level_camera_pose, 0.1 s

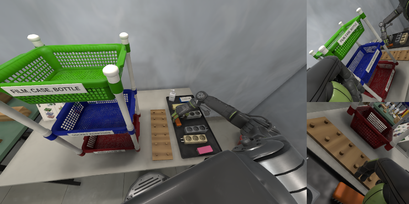R 184 630 400, -10 99 -3, -97 -11 -22, 66, tips 15 6 124, 24 87 125, 6 87 125, -10 41 66, -21 39 60. L -458 191 -73, 19 95 24, -58 30 -75, 0, tips 21 -44 80, 17 -48 124, 6 -44 74, -10 -40 66, -22 -39 59. Base. Head -22 48. Camera 691, 0 74 67, 100 0 0
R546658350490599497403489478066t500500500i500500500m500500500r500500500l500500500 L386548232519595524442530425000t500500500i500500500m500500500r500500500l500500500 B500500500 E500500

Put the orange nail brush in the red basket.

R546664351490599498403489478058t500505500i500495500m500495500 Lt501499500
